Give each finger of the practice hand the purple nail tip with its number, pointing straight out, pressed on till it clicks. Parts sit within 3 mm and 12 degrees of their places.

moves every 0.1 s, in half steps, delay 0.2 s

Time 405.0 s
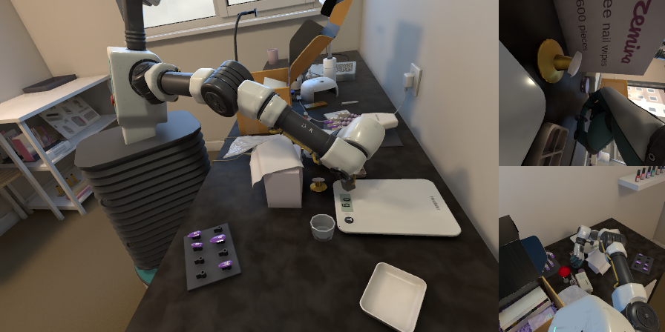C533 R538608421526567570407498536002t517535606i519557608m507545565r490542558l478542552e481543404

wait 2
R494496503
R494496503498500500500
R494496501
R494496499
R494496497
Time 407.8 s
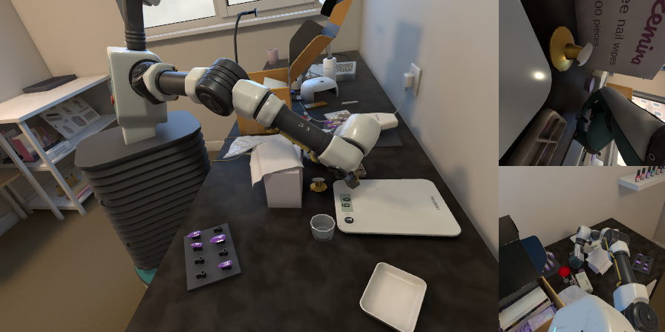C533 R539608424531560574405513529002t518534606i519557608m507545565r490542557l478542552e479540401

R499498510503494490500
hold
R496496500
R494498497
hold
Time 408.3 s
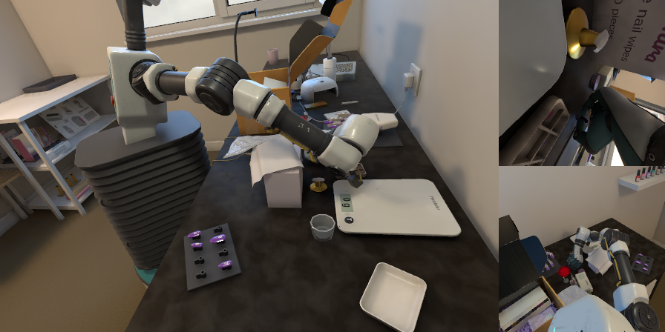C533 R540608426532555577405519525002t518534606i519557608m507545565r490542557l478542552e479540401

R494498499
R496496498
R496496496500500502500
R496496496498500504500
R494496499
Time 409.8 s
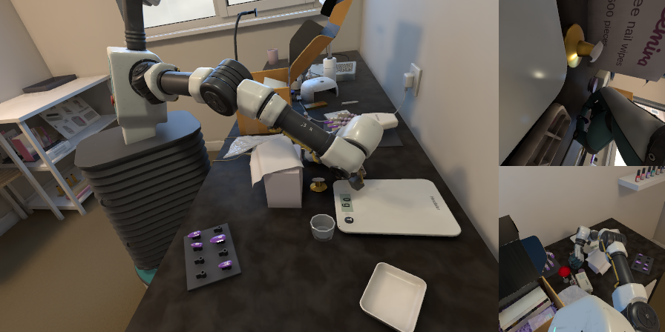C533 R539609423528559575404513526002t519534606i519557608m507545565r490542557l478542552e481542404

hold
hold
hold
hold
R494492501492502505500
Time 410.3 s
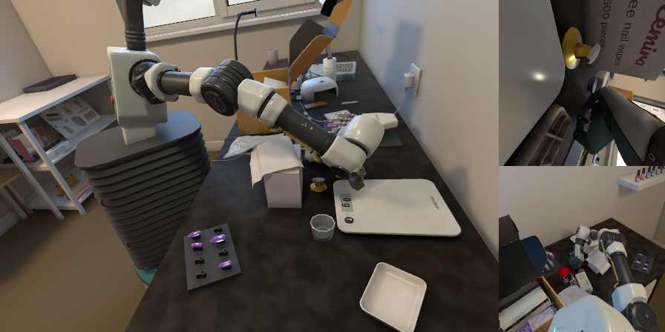C533 R539609422528560575404512526002t519534606i519557608m507545565r490542557l478542552e481542404

R494488499485504508500
R494486497477504511500
R494488497471504513500
R494492499468502518500
R494494499466502518500
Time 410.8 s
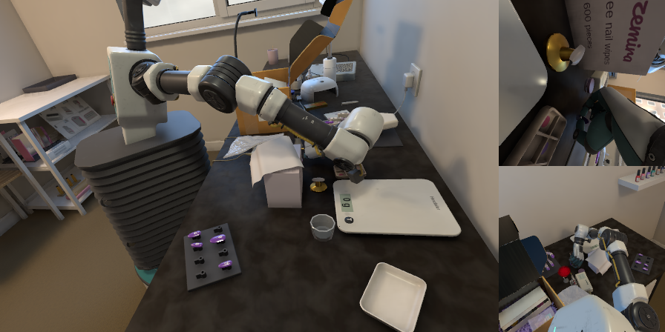C533 R538608421525572564404509527002t519534606i519557608m507545565r490542557l478542552e480539403

R494494499469502513500t499505498
R496494498475502511500
R494494499481502510500
R494496499481500510500
R496494498475500511500
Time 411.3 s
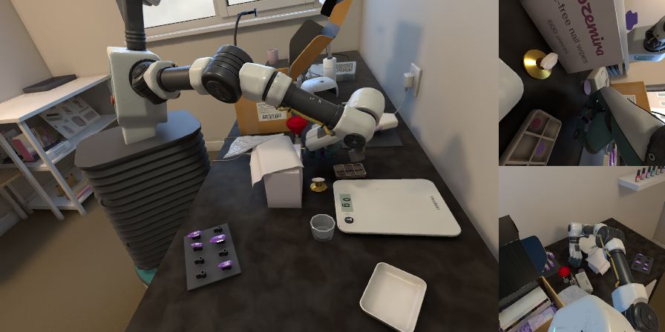C533 R538608420517587546404505526002t518534606i519557608m507545565r490542557l478542552e483535406

R496494498467500512500
R496494498463502514500
R494496501463500514500
R496498498461500514500
R496500498461498512500
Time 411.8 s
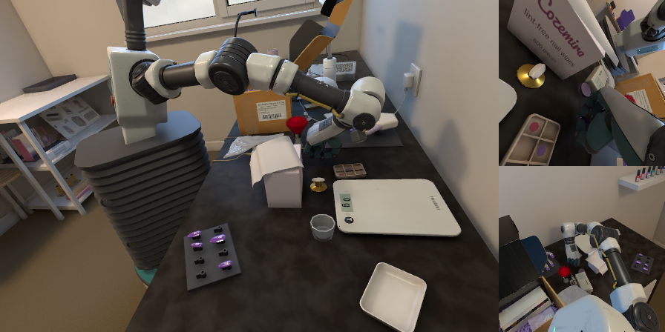C533 R537608418506598519403501526002t518534606i519557608m507545565r490542557l478542552e487532414

R496500498461498512500
R494500501463498512500
R494500501467500512500
R494502499469500509500
R496502498473498507500
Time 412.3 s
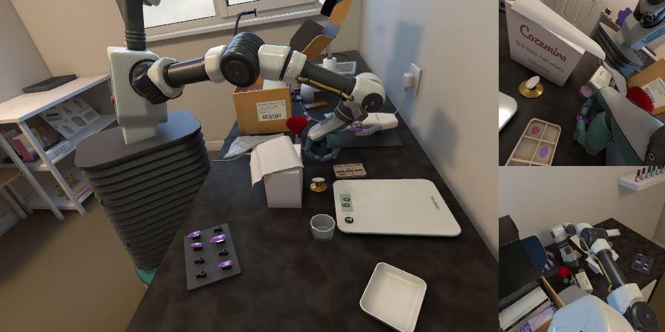C533 R537609416496599489403499525002t518534606i519557608m507545565r490542557l478542552e492532421

R496500498479498506500
R496500498484500504500
R496502498488500503500
hold
hold
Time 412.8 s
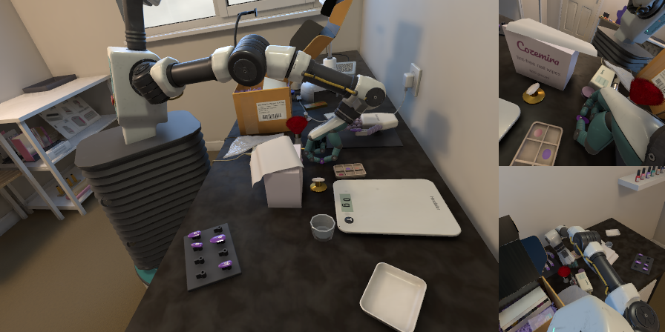C533 R536611415491595469403498525002t518534606i519557608m507545565r490542557l478542552e495535429

hold
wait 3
R496498502
hold
hold
hold
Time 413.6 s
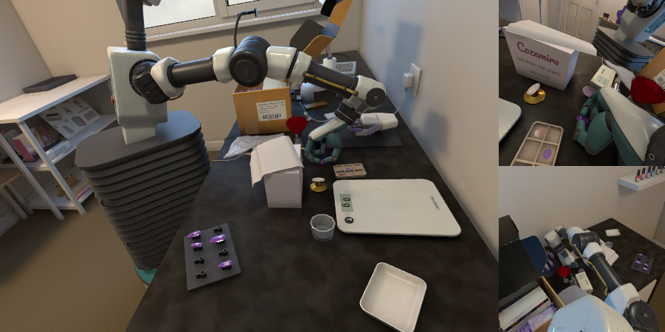C533 R536611415490594469403498524002t518534606i519557608m507545565r490542557l478542552e496535429

Rt500502499i500498499
Rt500500499i500499500
Rt500498500i500502500
Rt500496500i500504500
Rt500497501i500505500
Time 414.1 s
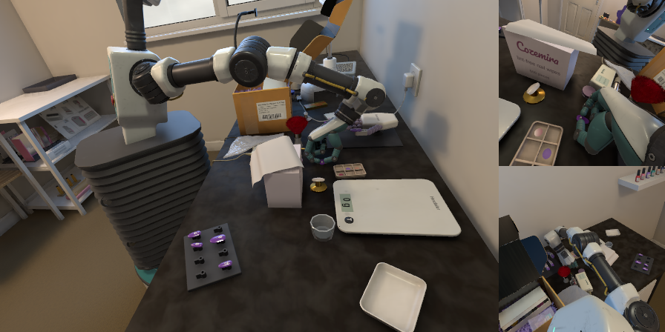C533 R536611415490594469403498524002t518534606i519557608m507545565r490542557l478542552e496535429

Rt500499500m500499505r500500502l500498503
R496494500494500501500t500501500m500499507r500498506l500499503
R496494502486498504500m500499507l501498505
R497494506477498507500m499500505r500500504l501499504
R497496508471498507500r500500502l501499503
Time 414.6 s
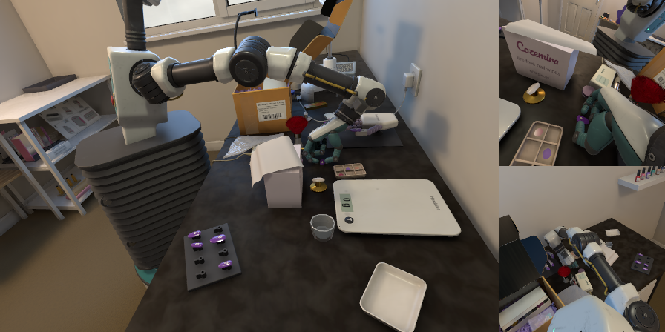C533 R536611415490594467403498525007t518531606i519562608m507544569r490542559l478540554e496535430

R497496508471498507500r500500502
R497496506473498507500i499499499m500500501r500500502l500500502
R496496504481498506500r500500502
R496498502490498503500
hold
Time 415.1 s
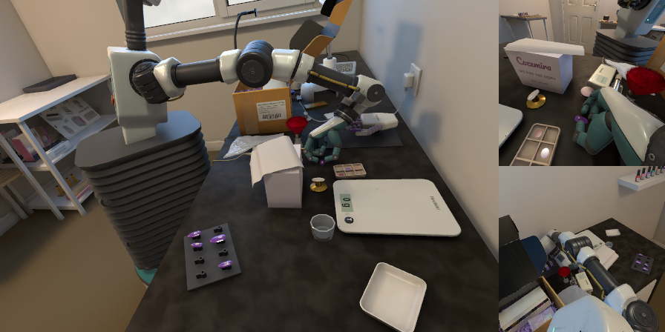C533 R537611415485582445403498523006t518532606i518562608m506543574r490541565l479539559e499541439

hold
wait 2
R496496502t500505500i501495500
hold
hold
Ri500495500
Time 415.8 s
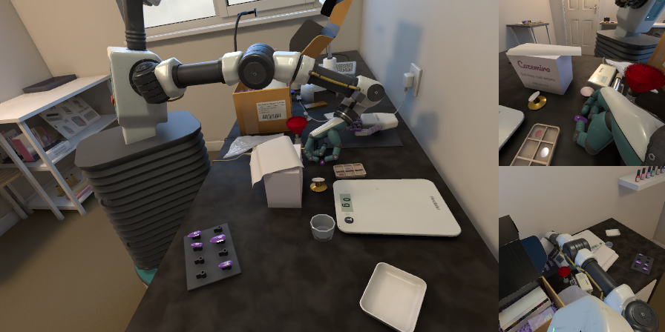C533 R537611416485581443403497522004t518533606i518561608m506543574r490541566l478539560e499541439

Ri500495500
Rt499496500i500495500
Rt500498499i500500499
Rt500502498i500498498m500500498r500500498l501500498
Rt501505498i501498498m500500497r500500497l501500497
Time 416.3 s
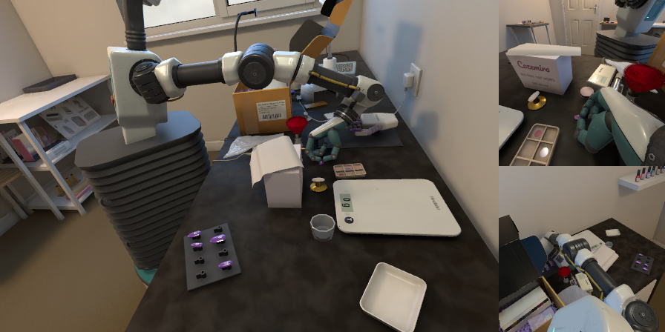C533 R537611416485581443403497522000t518536607i519554608m506543574r490541566l478539560e499541439

Rt500504499i500498499r500500498l501500498
Rt500501500i500501500
R496496500t500497501i499505501m500500501r500500501l500500501
Rt500495501i499508501m500500502r500500502l500500502
Rt500495501i499508501
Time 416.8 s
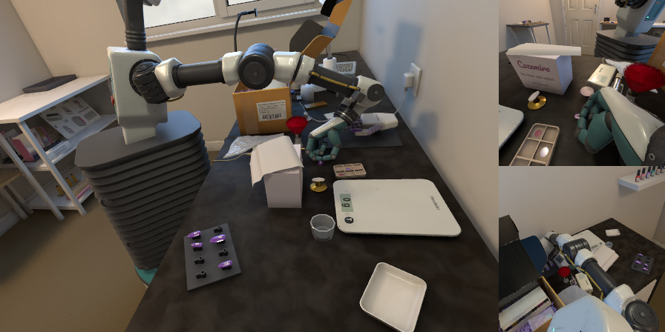C533 R537611416485581443403497522000t518538605i519552606m506543571r490541563l479539557e499541439

Ri499505501m500500502r500500502
Rl500500501
hold
R496496500500498500500
hold
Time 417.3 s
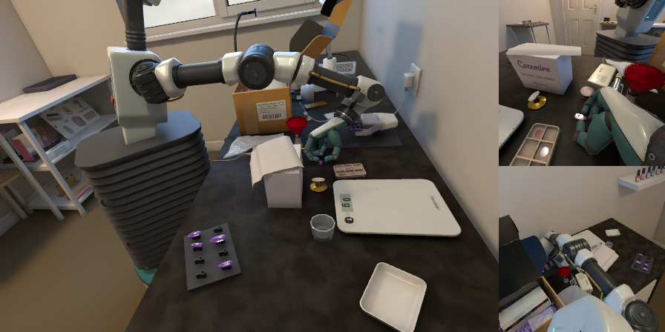C533 R537611416485581444403497522004t518533606i518561608m506543574r490541566l479539559e499541439

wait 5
Rl501500500
hold
hold
R492496501502496498500t500498500i500502500
R490494501504492498500
hold
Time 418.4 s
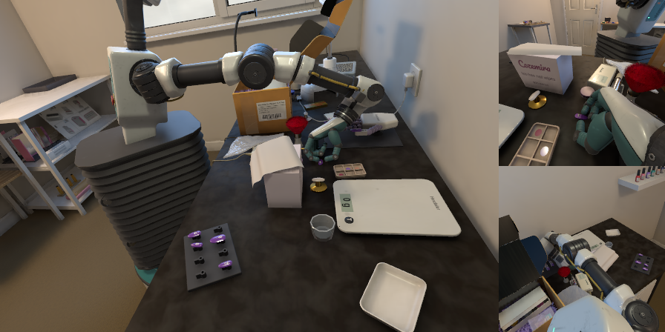C533 R537611416485581444402497521005t518533606i518561608m506543574r490541566l479539560e499541439

hold
hold
R496498502
hold
hold
hold
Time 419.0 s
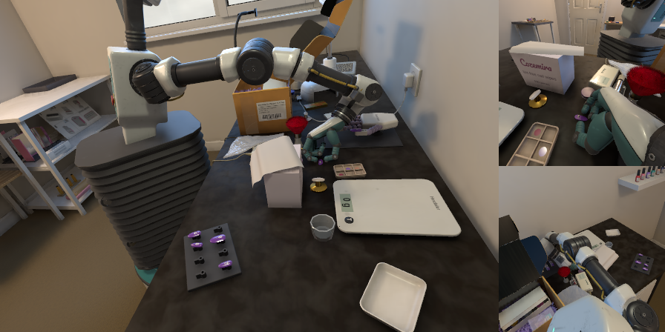C533 R536611416488582444402497518007t518531606i518563608m506543574r490541566l479539560e499538439

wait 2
R496490500
R494484501
R486486502
R480492504
R484498504
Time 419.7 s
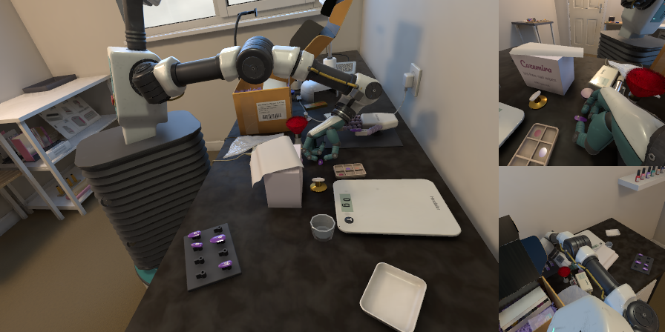C533 R535609416488582444402498518007t518531606i518563608m506543574r490541566l479539560e498536438

hold
R496500500
R496500500
hold
hold
